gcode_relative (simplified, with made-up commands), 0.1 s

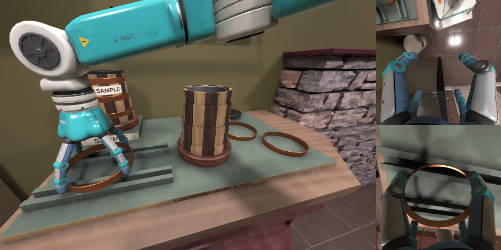R 446 49 55, 0 0 -100, -71 -70 0, 126, tips 0 -74 122, 73 0 122, 0 72 123, -73 0 122. L 314 359 281, 1 -1 -100, -89 -46 0, 102, tips 0 58 123, 58 0 123, 0 -58 123, -58 0 123. Base. Head -24 26. Camera 160 -38 255, 82 -37 -43, -41 -91 0

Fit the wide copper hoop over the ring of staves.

T1 G91 G1 X-0.1 Y0.6 Z-4.6 A0.0 B0.0 C0.0 S117.3
T1 M100 (thumb) 0.0 -4.2 0.0
T1 M100 (index) 4.4 0.0 0.1
T1 M100 (middle) 0.0 3.0 0.0
T1 M100 (ring) -5.4 0.0 0.1
T2 G91 G1 X2.4 Y-4.4 Z-4.0 A0.0 B0.0 C-1.0 S102.3
